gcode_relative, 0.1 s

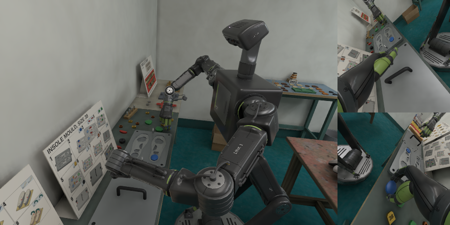R 282 -352 38, 0 -1 -100, 21 98 -1, 42, tips 15 17 125, 24 74 126, 6 74 126, -9 41 62, -21 39 56. L 463 183 84, 0 0 -100, 21 98 0, 0, tips 65 -95 79, 23 -80 105, 5 -84 111, -13 -78 106, -31 -68 91. Base. Camera 417 799 699, -10 -89 -44, -99 9 5

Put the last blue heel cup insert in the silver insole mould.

T1 G91 G1 X11.0 Y14.8 Z12.3 A0.0 B0.0 C0.0 S27.1
